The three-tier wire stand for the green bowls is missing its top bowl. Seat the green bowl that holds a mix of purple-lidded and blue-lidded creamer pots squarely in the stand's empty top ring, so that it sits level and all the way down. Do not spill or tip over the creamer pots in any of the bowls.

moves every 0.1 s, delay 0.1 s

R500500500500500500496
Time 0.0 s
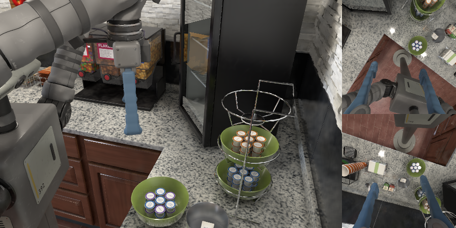C530 R480582381500600500484500599124e421548332 L469576470500600500516500401124e419556519

R500504501501497500500
R500510501502492499489e510509483
R500519501504486498500e514515471
R501527501506480497491
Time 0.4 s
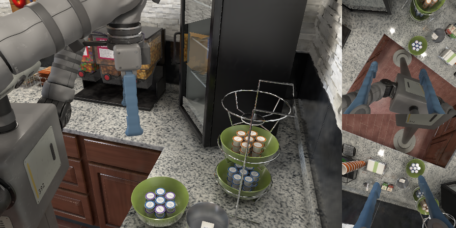C530 R480584381501600501478499598113e422549330 L469576470500600500516500401124e419556519

R501534502508474496500
R500539504509469495492
R500542504509467494500
R500543504509466493491
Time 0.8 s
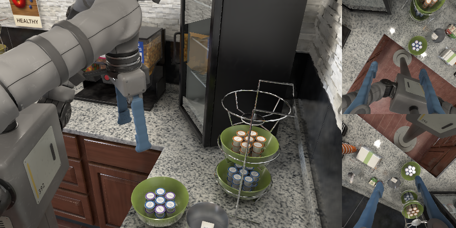C530 R481597382504599511448493585096e427557316 L469576470500600500516500401124e419556519

R501544505508466491500
R501544505508466490491
R501544505508467489500
R500543505508467489491
